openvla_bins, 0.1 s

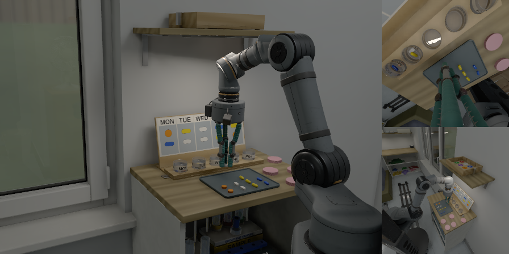R 110 112 1189, -2 97 24, 81 -12 57, 14. Base. Camera 1253, 2 -97 -25

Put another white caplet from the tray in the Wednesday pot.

124 122 141 128 128 128 22 128 128 128
